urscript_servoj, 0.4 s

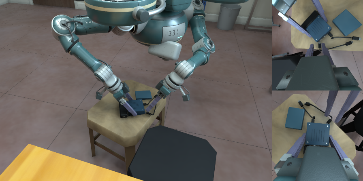R joints 36 101 -81 131 -84 28 126, 195 -243 317, 18 47 -86, 93 -36 0, 77. L joints 60 -15 -73 60 -103 75 97, 259 -192 343, -25 -45 -85, -55 80 -26, 28. Torso joints 22. Camera 765 -554 940, -67 39 -63, 49 87 0
servoj([0.6274, 1.7610, -1.4148, 2.2825, -1.4621, 0.4860, 2.1934]) # right
rq_move(8) # right
servoj([1.0428, -0.2697, -1.2734, 1.0407, -1.8052, 1.3079, 1.7001]) # left
rq_move(166) # left
set_torso([0.022])

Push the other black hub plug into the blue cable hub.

servoj([0.6275, 1.7616, -1.4147, 2.2823, -1.4604, 0.4874, 2.1913]) # right
rq_move(38) # right
servoj([1.0367, -0.2648, -1.2756, 1.0303, -1.8026, 1.3046, 1.6772]) # left
rq_move(179) # left
